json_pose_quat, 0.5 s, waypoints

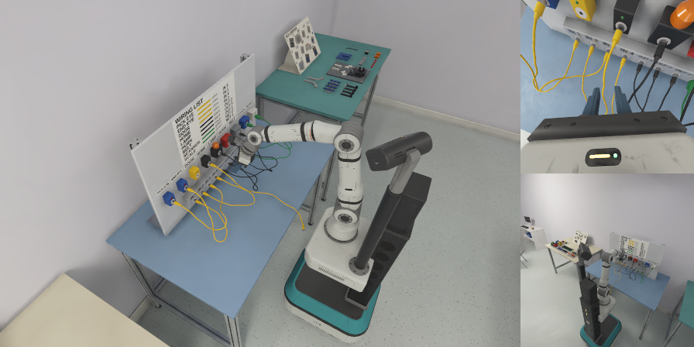R 581 111 222, 41 21 -89, 44 -90 0, 26. Base. Camera -20 948 1254, 34 -60 -72, -87 -49 0
{"arm": {"position": [0.581, 0.111, 0.222], "rotation": [0.056, -0.947, -0.218, -0.231], "gripper": 0.026}, "base": [0.000, 0.000, 0.000]}

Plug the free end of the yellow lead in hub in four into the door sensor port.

{"arm": {"position": [0.497, 0.090, 0.192], "rotation": [0.116, -0.827, -0.518, -0.186]}}
